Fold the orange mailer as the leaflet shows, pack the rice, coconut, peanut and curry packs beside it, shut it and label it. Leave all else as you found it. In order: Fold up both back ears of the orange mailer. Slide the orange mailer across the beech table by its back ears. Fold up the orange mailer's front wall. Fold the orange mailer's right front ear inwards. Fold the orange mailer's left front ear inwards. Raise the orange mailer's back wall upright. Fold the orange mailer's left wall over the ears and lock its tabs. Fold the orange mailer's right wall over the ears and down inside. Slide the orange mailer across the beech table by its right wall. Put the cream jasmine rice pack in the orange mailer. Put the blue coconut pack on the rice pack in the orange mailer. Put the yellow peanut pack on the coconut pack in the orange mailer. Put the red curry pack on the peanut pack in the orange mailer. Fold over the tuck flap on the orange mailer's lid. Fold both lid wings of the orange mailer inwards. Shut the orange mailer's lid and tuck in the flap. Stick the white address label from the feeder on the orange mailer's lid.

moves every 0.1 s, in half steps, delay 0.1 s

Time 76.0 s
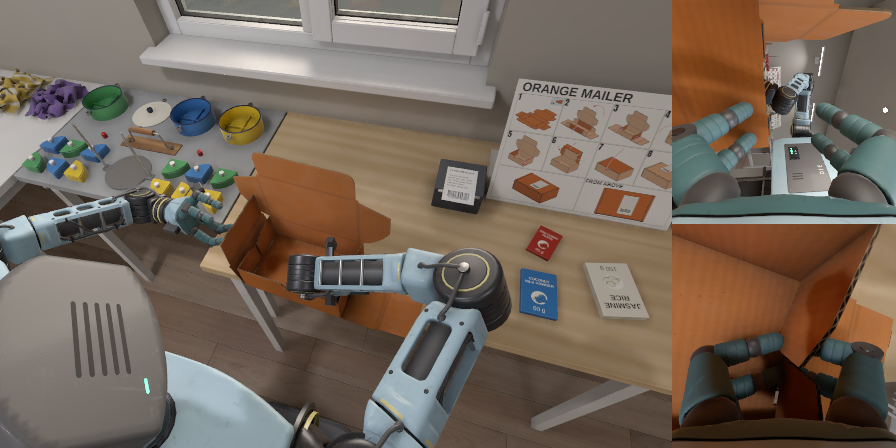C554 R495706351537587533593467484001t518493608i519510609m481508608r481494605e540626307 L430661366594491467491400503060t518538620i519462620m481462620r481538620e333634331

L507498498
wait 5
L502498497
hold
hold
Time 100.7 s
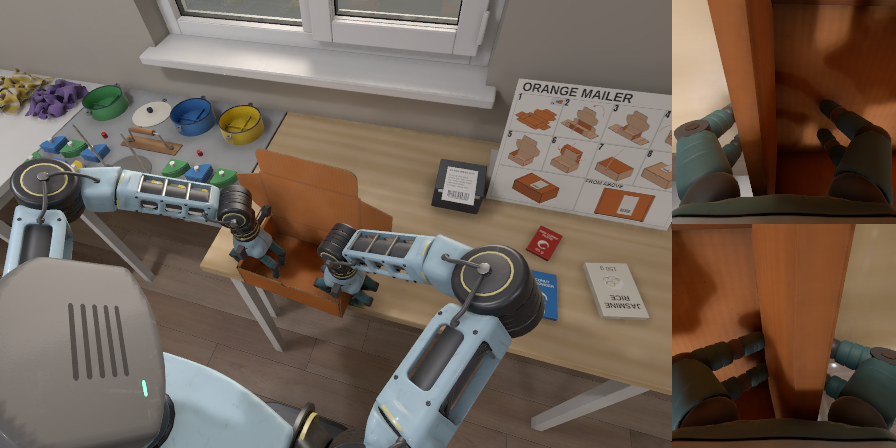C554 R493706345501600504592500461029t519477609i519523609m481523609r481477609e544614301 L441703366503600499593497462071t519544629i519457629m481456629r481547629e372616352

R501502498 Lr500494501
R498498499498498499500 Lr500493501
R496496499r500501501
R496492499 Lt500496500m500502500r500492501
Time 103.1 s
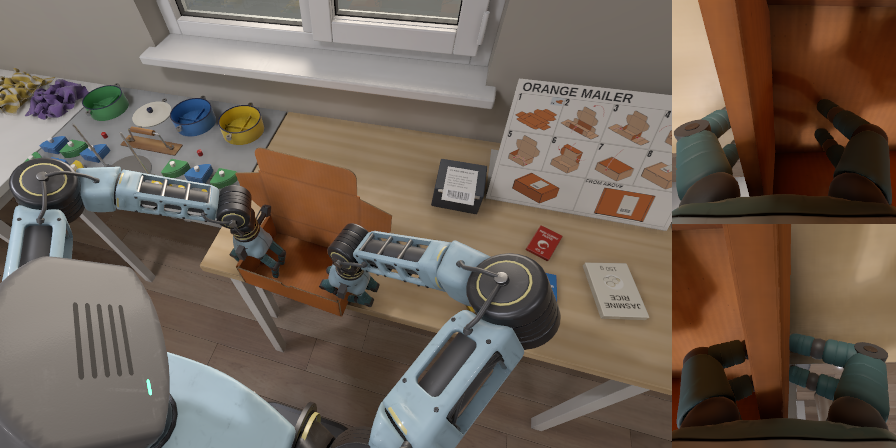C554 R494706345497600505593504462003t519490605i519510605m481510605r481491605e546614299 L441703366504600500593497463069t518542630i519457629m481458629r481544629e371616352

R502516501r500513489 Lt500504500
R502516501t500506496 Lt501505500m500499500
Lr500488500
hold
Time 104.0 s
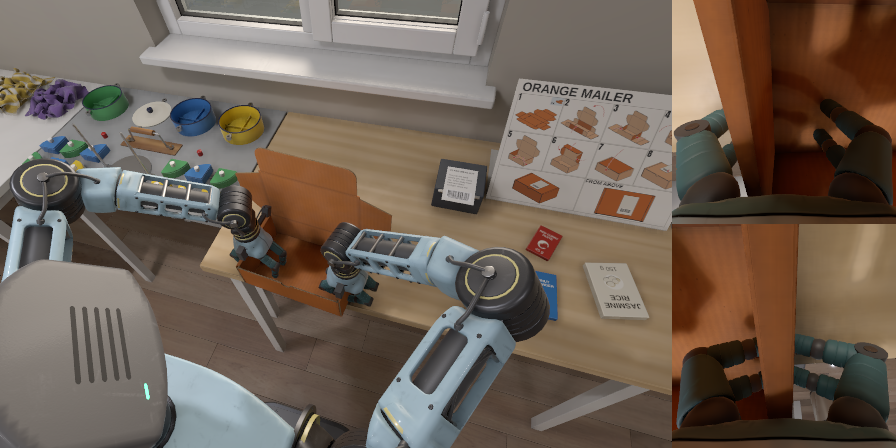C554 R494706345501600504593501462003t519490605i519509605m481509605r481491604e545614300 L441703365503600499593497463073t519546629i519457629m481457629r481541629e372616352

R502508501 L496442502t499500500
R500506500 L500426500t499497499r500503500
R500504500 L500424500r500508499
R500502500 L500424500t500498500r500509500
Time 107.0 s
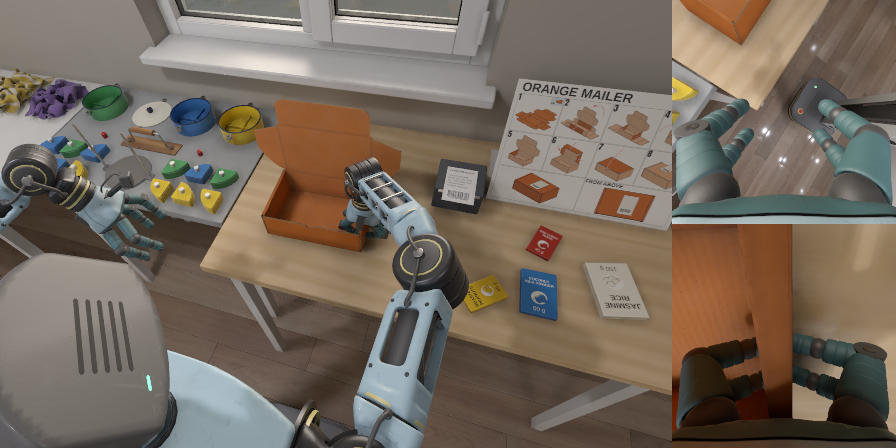C554 R505705387501600503596500470004t519489606i519510606m481511606r481490605e527628315 L397651354551586500523486404071t518543629i519457629m481457629r481543629e320635305

Rt500492501i500509501m500509500r500491501 L410462471512550474500e499542464
R501494498t500496501i500505501m500504501r500496502 L410460471512550474500e500530476
R502466494t500490503i500512503m500511503r500488504 L411460470512550474500e502524487
R500434490501500498500t500492503i500509503m500509503r500490504 L417462472512546477500
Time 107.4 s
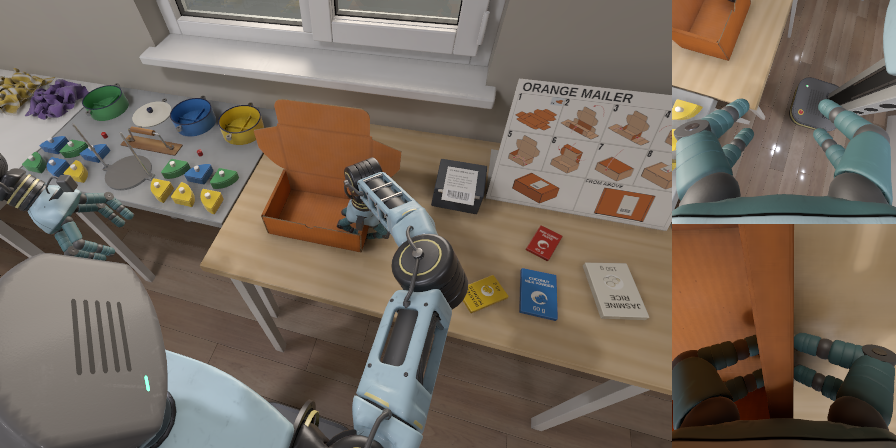C554 R505705387501600504595500470018t519482607i519517607m481517607r481484607e527628314 L380643348564576488490494401071t518543629i519457629m481457629r481543629e319645297

R499410487503500500500t500493503i500508503m500508503 L441472479510534483500
R499398487e513442485
R503390485496500502500r500498501e505444486 L490494493
R513390479490500503500m500501501
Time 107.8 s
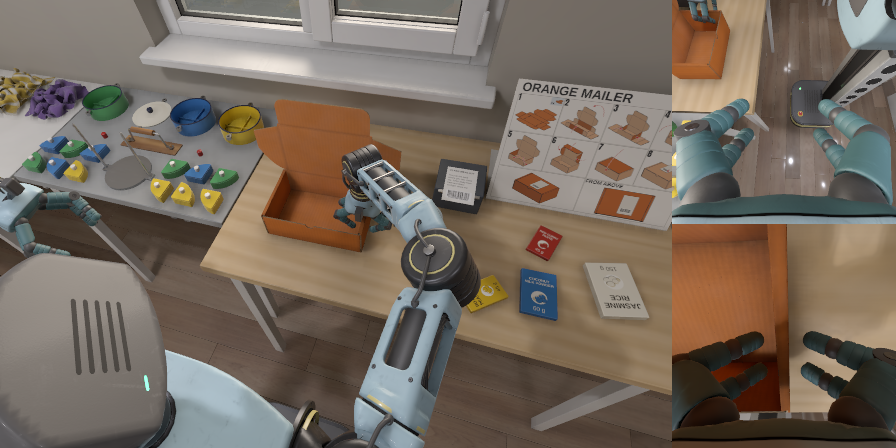C554 R505690385501600505595500470034t519475610i519525610m481525610r481474610e530618312 L371639345568570480472501404071t518543629i519457629m481457629r481543629e319646296

R543416465i500501501
R578452448493498502500t500499500
R606482436496496499500
R618496433497494500500
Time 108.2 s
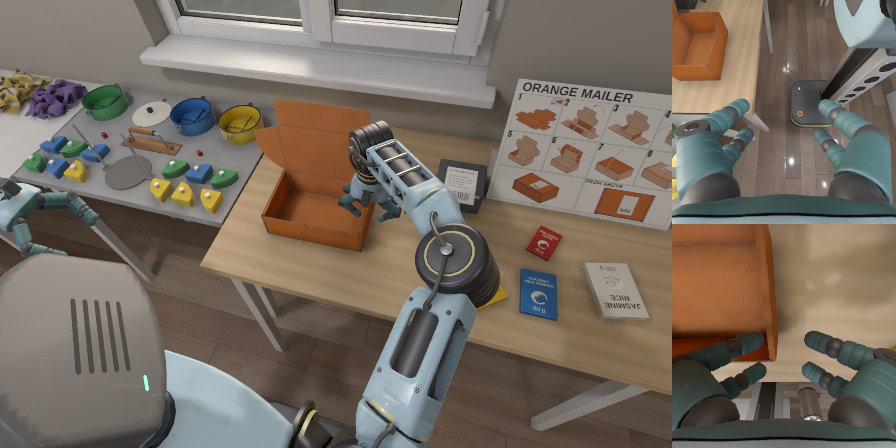C554 R511678381500600501596500471035t519474610i519526611m481526611r481474610e535613307 L370639345568570480471501404071t518543629i519457629m481457629r481543629e319646296

R622500431497492500500
R621500430497492500500e569498426
R621500430498492499500
R618500430498492499500
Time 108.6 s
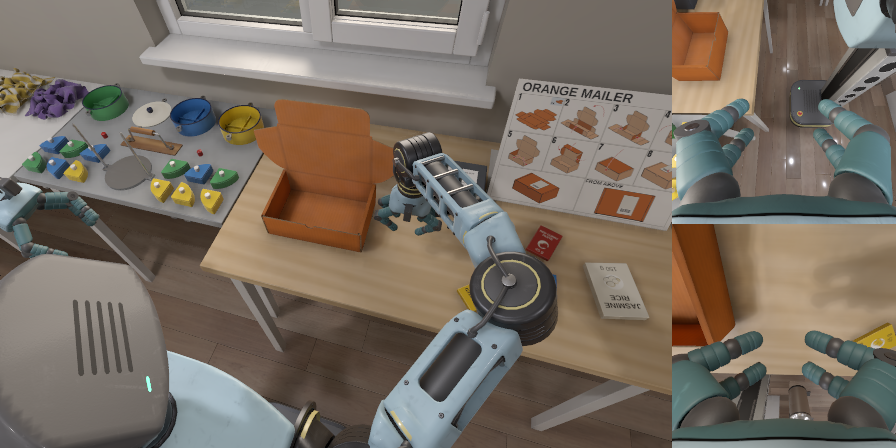C554 R533677368500600501597500475036t519474610i519526611m481526611r481474610e551612292 L370639345568571480471500404071t518543629i519457629m481457629r481543629e319646296

R619500431500492500500
R621502430498492499500
R621500430498492499500
R619500431498490499500
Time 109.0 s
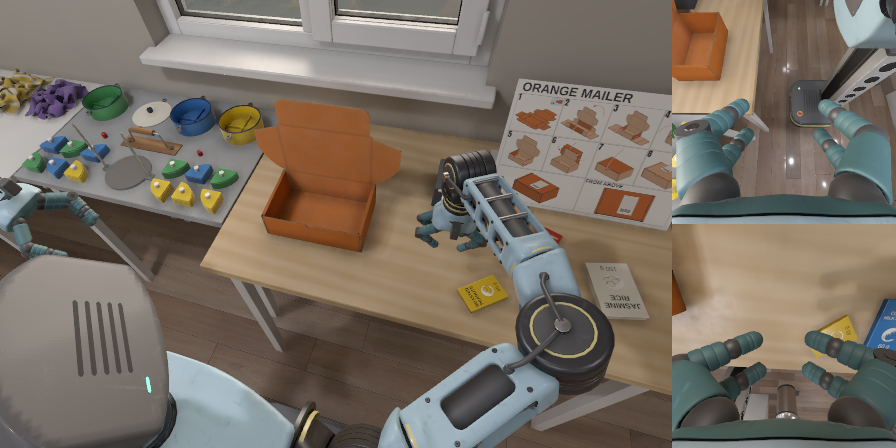C554 R553677357500600501598500480036t519474610i519526611m481526611r481474610e560615278 L370639345568571480471501404071t518543629i519457629m481457629r481543629e319646297

R618500430498490499500e527516436
R619500431498492499500e521512441
R618500430498492499500e517510450
R619500431498492499500
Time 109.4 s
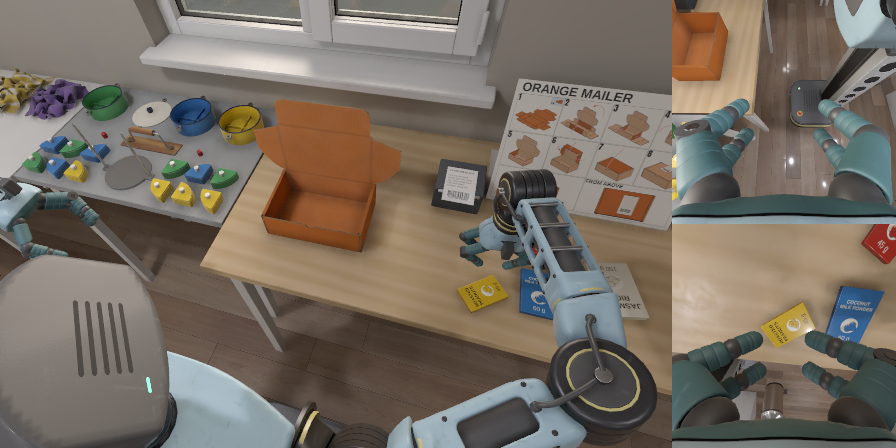C554 R573677345500600501599500485036t519474610i519526611m481526611r481474610e564617268 L370639345568571480471501404071t518543629i519457629m481457629r481543629e319646296

R619500431500492500500
R618500433500492500500
R618500430498492499500
R617500432500492497500
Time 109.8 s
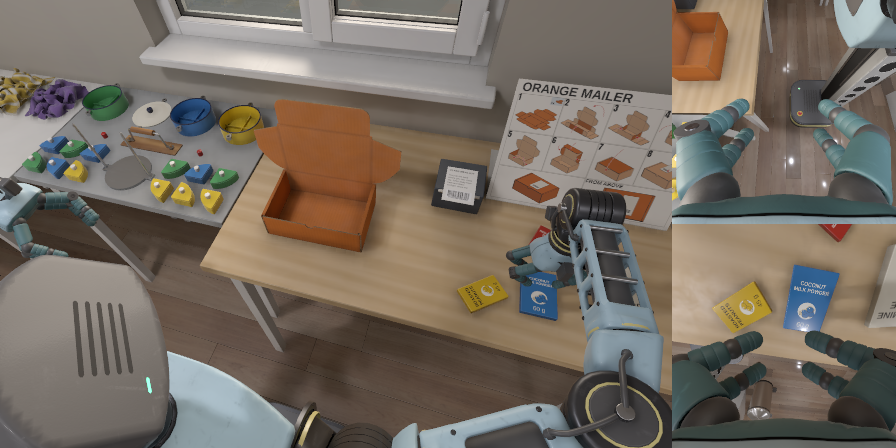C554 R593678334499600501599501490036t519474610i519526611m481526611r481474610e566620262 L371639345568571480471501404071t518543629i519457629m481457629r481543629e319646297

R612498435500492497500
R601498440
R575498455
R546498471
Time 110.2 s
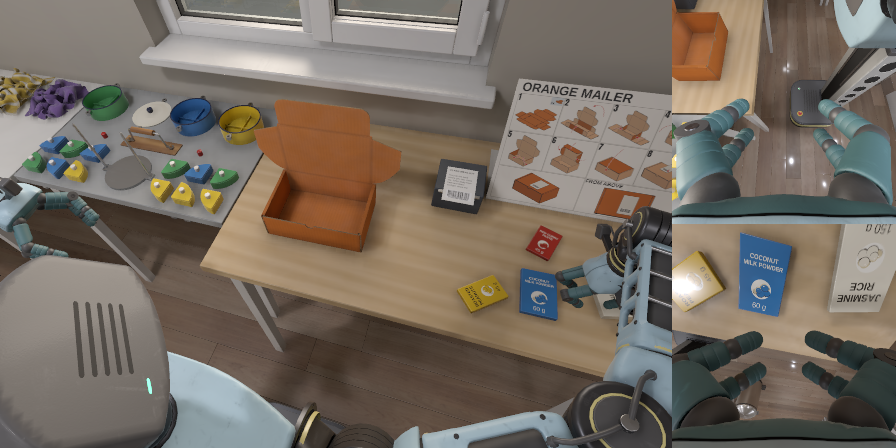C554 R610678324499600501600501494036t519474610i519526611m481526611r481474610e566621261 L371639345568571480471501404071t518543629i519457629m481457629r481543629e319646297

R521500488
hold
R501498498
hold
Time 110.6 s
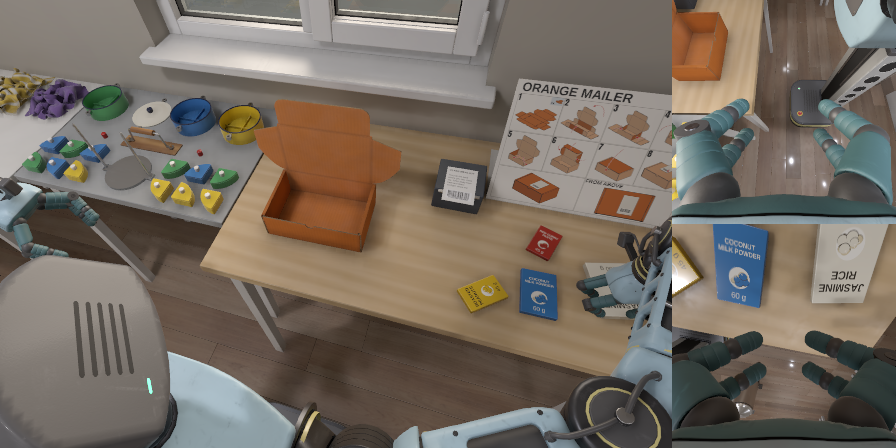C554 R616678321500600500600500494036t519474610i519526611m481526611r481474610e566622262 L371639345568571480471501404071t518543629i519457629m481457629r481543629e319646297

hold
hold
hold
R500498497 L497500498
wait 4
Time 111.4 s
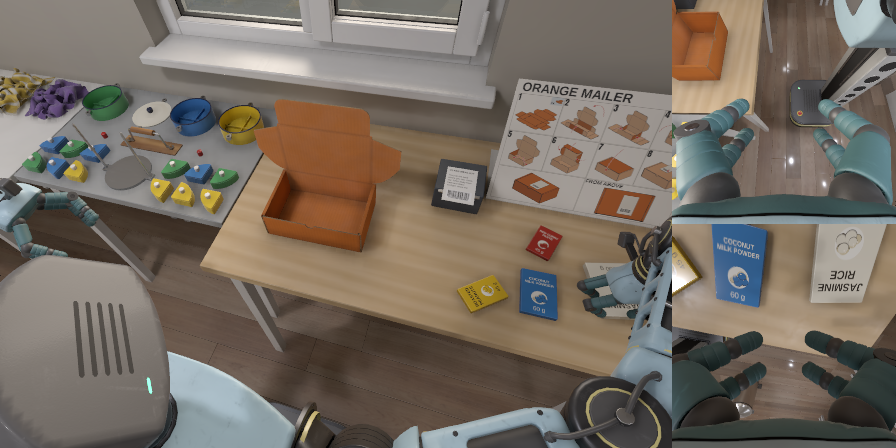C554 R616677320500600500600500494036t519474610i519526611m481526611r481474610e566622262 L370639345568571480471501404071t518543629i519457629m481457629r481543629e319646296

Rt500495506i500505506m500505506r500495506
Rt500483516i500517516m500518516r500482516
Rt500470520i500531520m500531520r500469520
Rt500467514i500531515m500531515r500469515
Ri500525506m500525506r500475506
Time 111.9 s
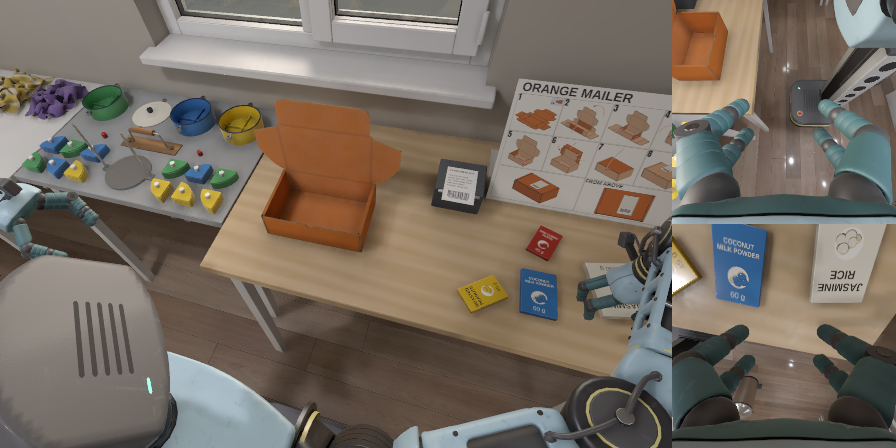C554 R616677320500600500600500494091t519445631i519552630m481552630r481448630e566622262 L370639345568571480471501404071t518543629i519457629m481457629r481543629e319646296

Rt500489500i500514501r500486501
hold
hold
hold
Lt500503501i500497501m500497501r500504501
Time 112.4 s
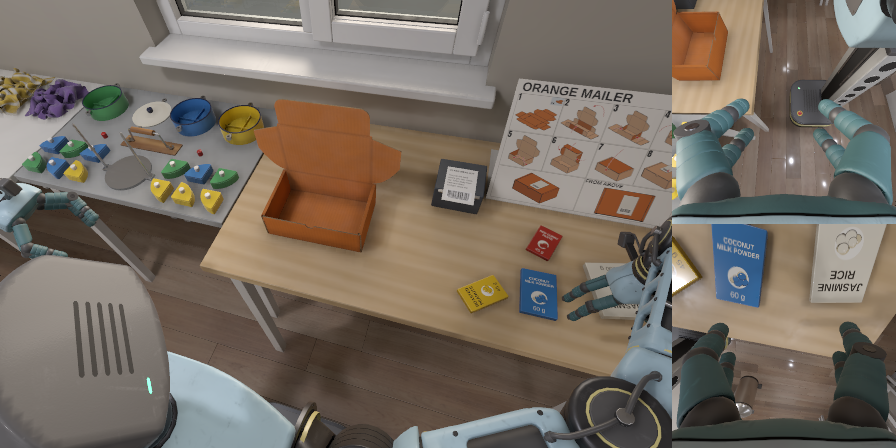C554 R616677320500600500600500494112t519434631i519566631m481566631r481434631e566622262 L370639345568571480471501404071t518543629i519457629m481457629r481543629e319646296

Lt500511503i500489503m500489503r500511503
Lt500516502i500482502m500482502r500518502
Lt500518501i500481501m500482502r500519501
Lt500513499m500486500
hold
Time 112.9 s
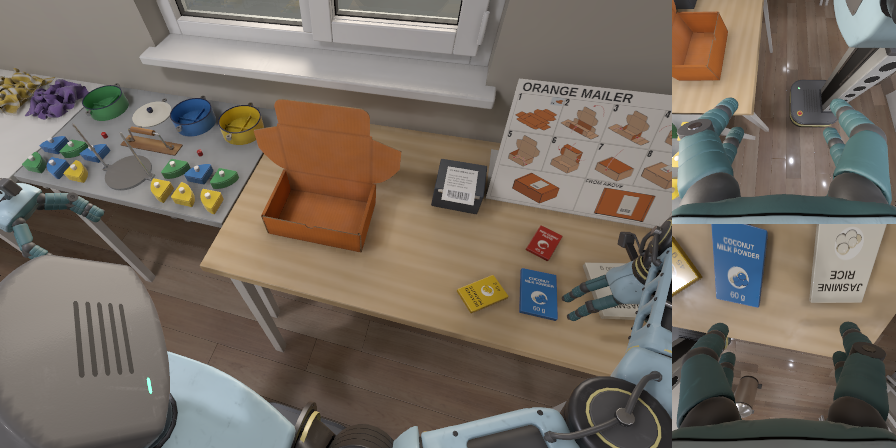C554 R616677320500600500600500494112t519434631i519566631m481566631r481434631e566622262 L370639345568571480471501404107t518562632i519438632m481439632r481561632e319646296

hold
hold
B501500500
B508496500
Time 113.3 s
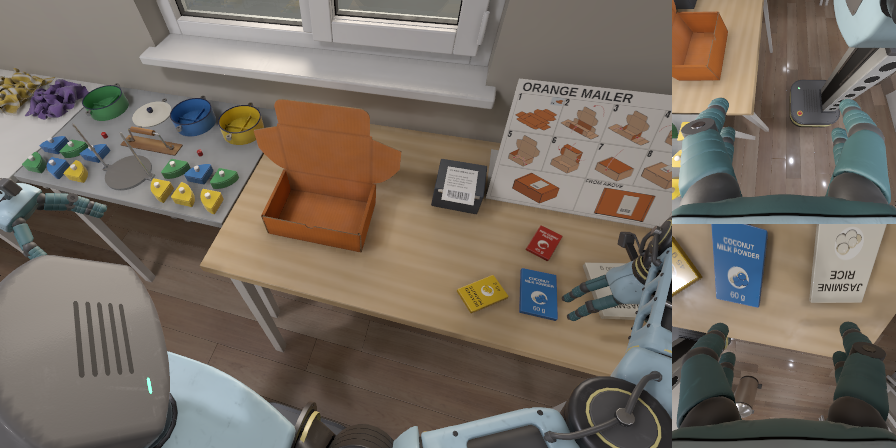C554 R616677320500600500600500494112t519434631i519566631m481566631r481434631e566622262 L370639345568571480471501404112t518566631i519434631m481434631r481566631e319646297

B521488499
B534481499
B543476498
B546475498
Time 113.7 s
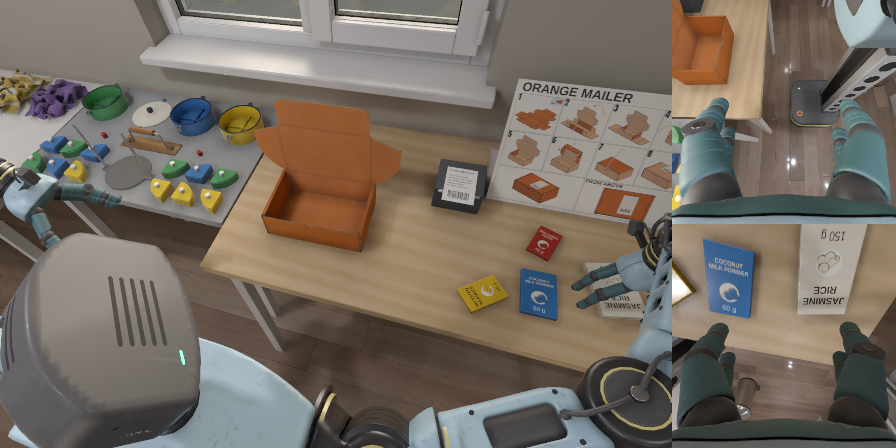C554 R624677328500600501600500494112t519434631i519566631m481566631r481434631e573622269 L378639353568571480471501404112t518566631i519434631m481434631r481566631e326646303

B543476499
B535481499
B522488499
hold
